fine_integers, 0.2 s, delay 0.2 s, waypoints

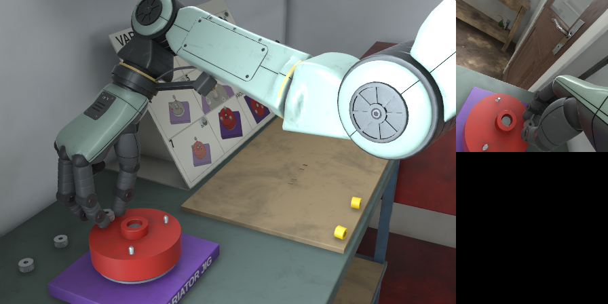R 681 -14 895, 0 1 -100, 33 94 1, 11, tips 20 41 149, 32 70 150, 8 71 149, -14 51 68. Camera 238 451 1278, 44 -79 -43, -88 -48 0
68107,-1363,89482,5309,30933,94,1093,1990,4075,14873,3160,7026,14958,816,7130,14945,-1357,5134,6752

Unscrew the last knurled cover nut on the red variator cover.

68141,-1213,89754,10675,29567,17,1499,1934,3828,14815,3152,7372,14982,812,7523,14956,-1353,5096,6772
